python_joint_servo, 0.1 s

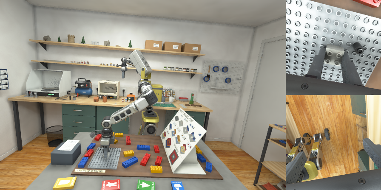R joints 9 127 19 105 -46 104 -156, 297 -359 1283, 0 0 -100, 0 -100 0, 110. L joints 75 94 -107 91 -90 57 -4, 290 553 855, 1 0 -100, -1 -100 0, 30. Torso joints 470. Base. Camera 135 1286 1379, -6 -98 -18, -100 5 7
right.servo_j([0.163, 2.218, 0.327, 1.829, -0.797, 1.814, -2.727])
right.gripper.move(0.110)
left.servo_j([1.305, 1.635, -1.875, 1.588, -1.564, 0.997, -0.066])
left.gripper.move(0.030)
torso.move(0.470)
base.move(0.000, 0.000, 0.000)

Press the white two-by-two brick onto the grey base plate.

right.servo_j([0.153, 2.228, 0.334, 1.825, -0.791, 1.811, -2.726])
left.servo_j([1.289, 1.616, -1.893, 1.566, -1.552, 0.964, -0.073])
left.gripper.move(0.001)
